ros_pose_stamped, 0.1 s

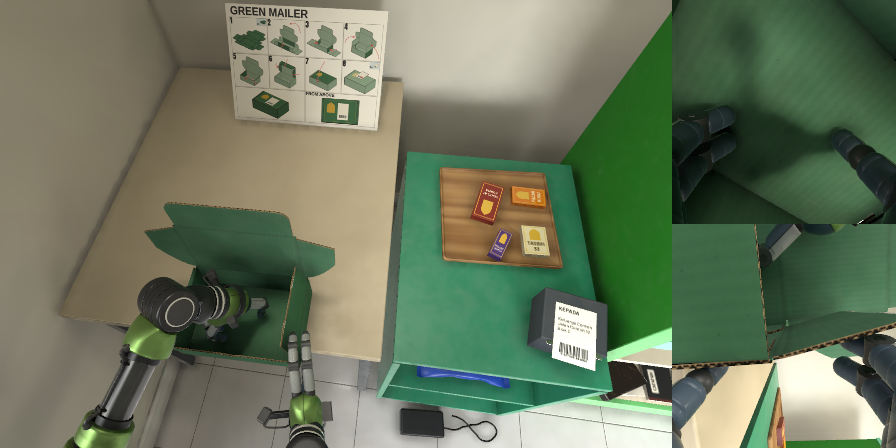R 546 -144 84, 97 23 -4, 4 1 100, 81, tips 0 -51 145, 12 49 147, -12 45 147. L 595 6 19, 0 1 -100, 55 -84 -1, 72, tips 0 45 145, 12 -44 147, -12 -44 147. Base. Camera 391 -256 859, 49 9 -87, 12 -99 -4
right_pose: {position: {x: 0.5462, y: -0.1438, z: 0.0844}, orientation: {x: 0.450, y: 0.565, z: 0.543, w: 0.429}}
right_gripper: {position: 0.0809}
right_thumb: {thumb_x: 0.0000, thumb_y: -0.0511, thumb_z: 0.1449}
right_index: {index_x: 0.0115, index_y: 0.0486, index_z: 0.1467}
right_middle: {middle_x: -0.0115, middle_y: 0.0451, middle_z: 0.1468}
left_pose: {position: {x: 0.5953, y: 0.0065, z: 0.0189}, orientation: {x: -0.958, y: -0.286, z: 0.000, w: 0.006}}
left_gripper: {position: 0.0723}
left_thumb: {thumb_x: 0.0000, thumb_y: 0.0453, thumb_z: 0.1448}
left_index: {index_x: 0.0115, index_y: -0.0442, index_z: 0.1466}
left_middle: {middle_x: -0.0115, middle_y: -0.0441, middle_z: 0.1465}
base: {forward: 0.0000, left: 0.0000, turn_left: 0.000}

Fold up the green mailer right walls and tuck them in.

right_pose: {position: {x: 0.5497, y: -0.1349, z: 0.0845}, orientation: {x: 0.442, y: 0.608, z: 0.460, w: 0.473}}
right_gripper: {position: 0.0767}
right_thumb: {thumb_x: 0.0000, thumb_y: -0.0450, thumb_z: 0.1454}
right_index: {index_x: 0.0115, index_y: 0.0446, index_z: 0.1467}
right_middle: {middle_x: -0.0115, middle_y: 0.0424, middle_z: 0.1468}
left_pose: {position: {x: 0.5938, y: 0.0077, z: 0.0051}, orientation: {x: -0.959, y: -0.285, z: 0.001, w: 0.000}}
left_gripper: {position: 0.0687}
left_thumb: {thumb_x: 0.0000, thumb_y: 0.0453, thumb_z: 0.1457}
left_index: {index_x: 0.0115, index_y: -0.0393, index_z: 0.1469}
left_middle: {middle_x: -0.0115, middle_y: -0.0421, middle_z: 0.1481}
base: {forward: 0.0000, left: 0.0001, turn_left: 0.000}
